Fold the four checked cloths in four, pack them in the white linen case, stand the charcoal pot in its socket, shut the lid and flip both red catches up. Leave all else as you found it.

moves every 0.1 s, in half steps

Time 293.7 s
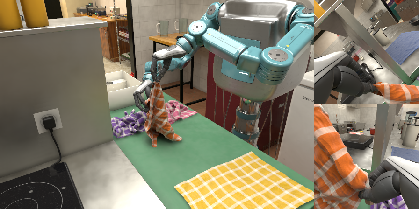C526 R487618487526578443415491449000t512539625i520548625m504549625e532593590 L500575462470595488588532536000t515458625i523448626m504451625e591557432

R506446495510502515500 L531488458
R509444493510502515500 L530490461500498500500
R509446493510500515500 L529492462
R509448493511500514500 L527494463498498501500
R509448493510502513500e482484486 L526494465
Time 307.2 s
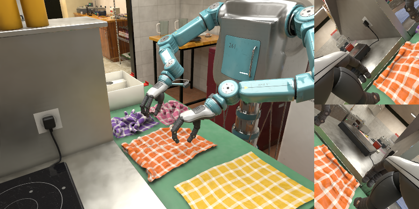C526 R493619478479596480432471432036t515521624i521573625m504572625e513570577 L522619429473596491591528529036t515479625i521427626m504427625e625564416

R545498541511494489500e489486531 L556498542506498485500
R541502539510492490500e491488527 L553502542503498485500
R540506537510490490500 L553504542504496486500
R538508536513490490500 L555510543504496486500
R537510534513490490500 L553512545506496485500
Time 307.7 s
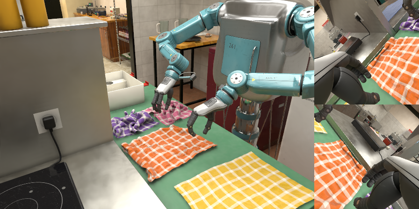C526 R505620489489599489436485425036t515521624i521573625m504572625e511567584 L538620440485599495593515532036t515479625i521427626m504427625e631563415

R537514534513490490500 L553514545506496485500e506500501
R536520536511488489500 L554518546504496486500
R534524534510488490500 L553522548504496486500
R534526530511490491500 L553528548506498485500
R522520521508494494500 L536520533504498489500
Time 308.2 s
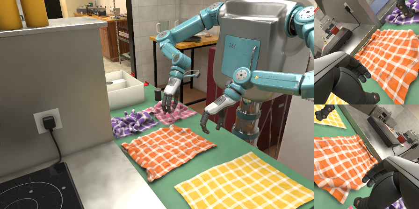C526 R515625498499600498443498418036t515521624i521573625m504572625e511567590 L552625453498600499593502536036t515479625i521427626m504427625e633566416

hold
hold
hold
hold
R502518493t500501500i500498500m500499500 L500518503500498500500t500498500i500502500m500501500
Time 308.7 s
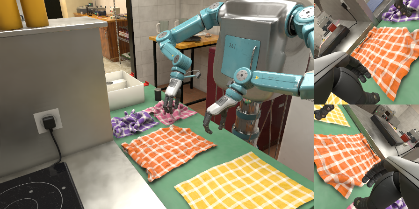C526 R516626499500600500444500417036t515521624i521573625m504572625e511567590 L554626454500600500593500536036t515479625i521427626m504427625e633567416

R501536489500502500500t500507500i500493500m500493500 L497536505500496500500t500492500i500508500m500507500
R502544486500504500500t500508500i500492500m500492500e510518480 L495546507500494500500t500492500i500509500m500508500
R500544484500504500500t500505499i500497499m500499499 L495546507498494501500t500494499i500504499m500502500
R500544484500504500500t500499500i500498500m500499500 L498546507498494501500t500499500i500502500m500501500
R502544486t500502500i500496500m500496500 L498544507500494500500t500499500i500501500m500502500e491520512
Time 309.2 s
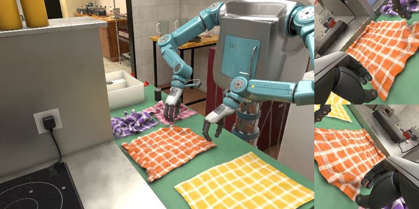C526 R516637495500600500442500419024t515528624i521566625m504567625e514572585 L553637456500600499591500541022t515471624i521435625m504433625e631573420

R500544487500502500500t500502501i500496501m500496501 L497544505t500495498i500505499m500503499e490518513
R501540489500502500500t500503500i500497500m500496500 L494542505501496502500t500499500i500502500m500502500e493520513
R502526493t500504500 L498526504
R502508496t500507498i500494498m500497499 L500508503500498500500t500494499i500503499m500502500
Rt500501500i500499500m500499500 Lt500500501i500501500m500502500
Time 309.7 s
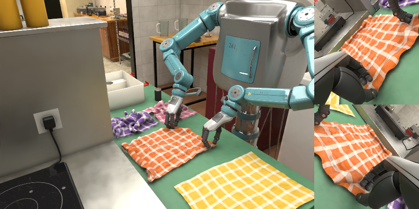C526 R516645493500600500441500420014t515532624i521560625m504561625e516576582 L553645457500600500590500544016t515468624i521438625m504436625e630577422

Rt500501500i500498500 L500500500t500498500i500502500m500501500
Rt501506499i500496499m500498500 Lt501493498i500505499m500503499
Rt500499500i500499500m500499500 Lt500498500i500501500m500501500
R500502500500502500500t500498501i500503501m500501501 L500502500t500502501i500498501
R500504500m500502500 Lm500500501
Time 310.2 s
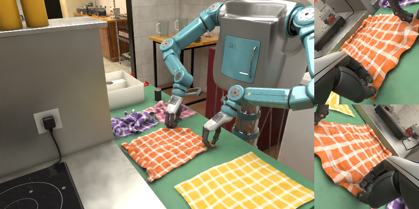C526 R516645493500600500440500420011t515534624i521558625m504560625e516577582 L553645457500600500590500544010t516465624i521441625m504438625e630577422

R500504500m500501500 L500504500
R500504500
R500504500 L500504500
R500504500
hold
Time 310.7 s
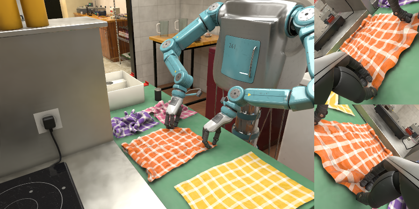C526 R516646493500600500440500420014t515532624i521561626m504561625e517577582 L553646457500600500590500544013t516467625i521439626m504439625e630577423

hold
R501502502i500501500
R511502507500502500500 L506502501
R521504514500504500500 L511504501500502500500
R528504516500506500500 L515504503
R526504517500506500500 L515504503500502500500t499501500
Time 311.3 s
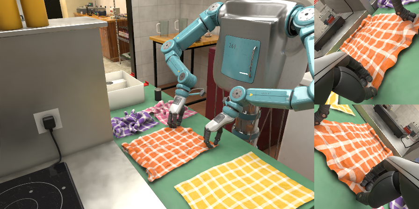C526 R521646495500600500437500422014t515532624i521561626m504561625e518579584 L555646458500600500590500543013t516467625i521439626m504439625e631577422

R525504516502506499500 L517504502500502500500
R527504515502506499500 L517504502500502500500t499502500
R528504516500506500500i500500499 L520504502500502500500
R528504516500506500500 L520506502t500502500
R528504516502506499500 L520506502499502498500i501499499
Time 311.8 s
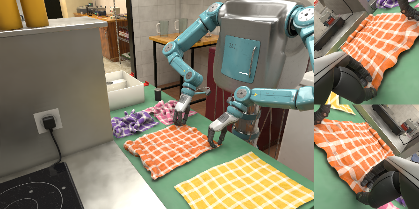C526 R527646499500600499433499426013t515533624i521561625m504561625e520582586 L559646458499600500591501541013t515467624i521439626m504439625e634577422

R527504515503506500500 L520504502499504498500
R527504515500506500500i500500501 L521504504
R530504515500506500500 L521504504502502499500
R528504516500506500500t500498500 L522504503502502499500i499500501
R530506515502508499500 L522504503500504500500t500498499i499500500m500501499
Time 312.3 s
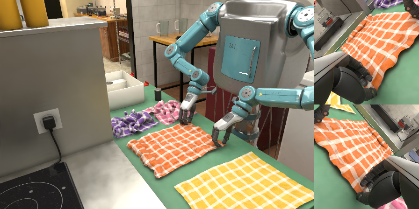C526 R534646503499600499429499430014t515533624i521561626m504561625e523585588 L564646459499600500592501539014t515467624i521438625m504439625e638576421

R528506516502508499500 L522504503t501494498i499503499m500503499
R530504515502508499500 L524504504500502500500t501494499
R530504515502508499500 L524504504500504500500t500495499i500503499
R530506515502508499500t500501500 L524504504t500496499
R528504513500508500500m500501501 L525504503500504497500t500498500
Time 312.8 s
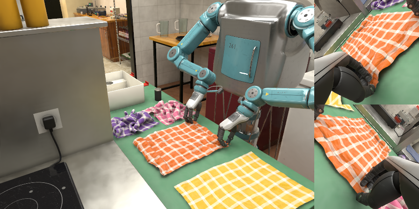C526 R541646507500600499424499435015t515532624i521561626m504561625e527589589 L570646460499600499593501536004t516460622i521442624m504441624e643575420

R528504513500508500500 L525504503t500501500i500499500
R530506515502508499500 L527504505502502499500t500502501i500499501
R530506515502508499500 L528504503500502500500t499503501i500498501
R531504514502508499500 L528504503500504500500t499503501
R527504512502508499500 L527504505
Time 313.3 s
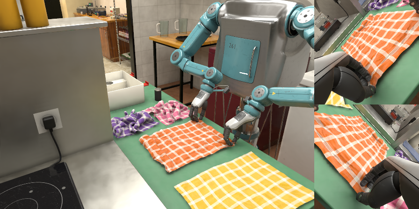C526 R548646510500600499419499441014t515532624i521562626m504562625e531593589 L576646461499600500594501533008t515463623i521440625m504441625e648574420

R516504508i500499499 L518504501t500502501
Lt500502501i500499501m500500501
Lt500503501
Ri500501500m499500500 Li500499500
Ri500501501 L502506499t500501500m500501500
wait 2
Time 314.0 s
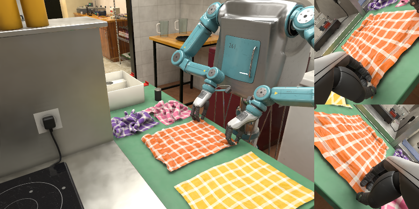C526 R550646511500600500419499442014t515533624i521561625m503561625e533594589 L577646461499600500594501533009t515464624i521439625m504441625e649573419

R498492501m501500500 L499494498
R496476498 L498476497500498497500
R493462495502502499500 L495460497500496497500t500503501m500497500
R493458495 L493458498
R496468498e488490491 L496470498500496500500
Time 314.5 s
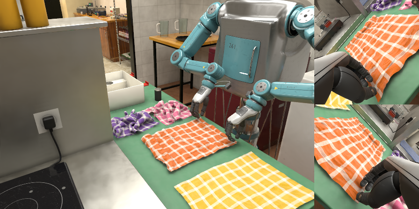C526 R549640510500600501418501443014t515533624i521561626m504561625e531593588 L577640461501600500594499535012t515466624i521439625m504440625e649571418

hold
Lt500501500
hold
hold
hold
R482494486t500499500i500501500m500501500 L481494492500498500500t500502500i500499500m500499500
